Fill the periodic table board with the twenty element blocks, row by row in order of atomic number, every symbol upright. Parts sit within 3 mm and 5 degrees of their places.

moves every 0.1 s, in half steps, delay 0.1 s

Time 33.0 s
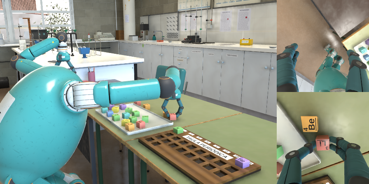C513 R544615598500600500600500508031t500476645i512523646m488523646e527560525 L379567671500600500597500476126t500575645i512426647m488426647e318544648

R500462500
R500458497
R500456494500498500500
R497458483500488500500
R494464469499474499500
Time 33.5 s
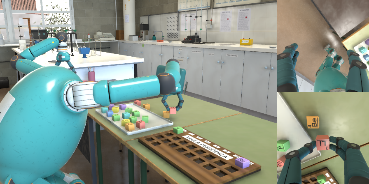C513 R544605597500600500600500508031t500476645i512523646m488523646e527555525 L379567671500600500597500476126t500575645i512426647m488426647e318544648

R492476451499456499500e506486450
R489488437500438500500e507492435
R487496421499428501500e506496422
R486500414499424501500e501496415
R484502410499422501500
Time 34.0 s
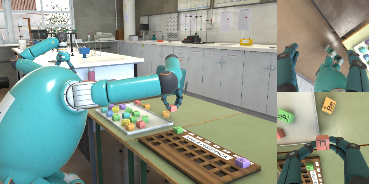C513 R542600583501600500586499551031t500476645i512523646m488523646e528552510 L380567671500600500597500476126t500575645i512426647m488426647e318544648

R486500408500422500500
R486500408499422499500
R484500410497422500500
R484502410497420500500
R484506410499420501500
